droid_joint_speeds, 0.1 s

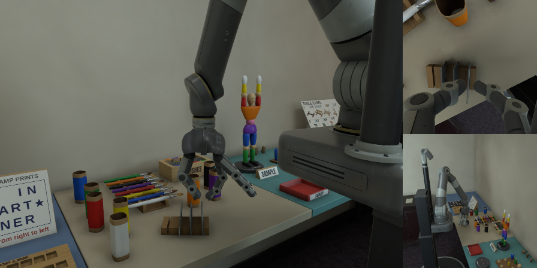R joints -84 31 -44 136 39 34 110, 323 256 99, 0 0 -100, -46 -89 0, 11, tips 0 -18 175, 30 123 159, 0 16 178, -30 125 157. Torso joints 746. Base. Camera -312 592 403, 87 -45 -20, -46 -89 0

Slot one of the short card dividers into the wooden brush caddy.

[0.26, 0.18, 0.33, 0.02, 0.40, -0.23, -0.22, 0.93, 0.000, 0.000, 0.000, 0.000, 0.000, 0.000, 0.000, 0.000, 0.000, 0.000, 0.000, 0.000, -0.001, 0.000, 0.000, 0.00]
